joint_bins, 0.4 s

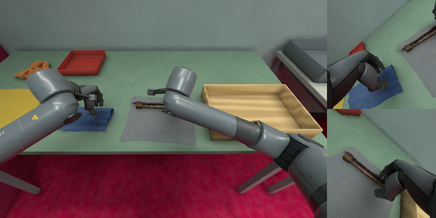R joints 45 35 -53 113 25 -90 68, 566 -31 71, -2 1 -100, 100 1 -2, 32, tips 17 22 123, 26 71 125, 6 71 125, -15 71 121. L joints 11 67 -19 134 40 -77 53, 516 257 101, 0 -1 -100, -100 -1 0, 32, tips 17 -22 124, 26 -71 125, 6 -71 125, -15 -71 121. Torso joints 584. Base. Head 0 49. Camera 129 0 536, 66 0 -75, 0 -100 0

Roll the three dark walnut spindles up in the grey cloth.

107 153 133 173 123 118 135 86 128 128 128 128 128 128 128 128 128 128 128 128 152 108 90 141 102 102 154 85 128 128 128 128 128 128 128 128 128 128 128 128 128 128 128 128 128 128
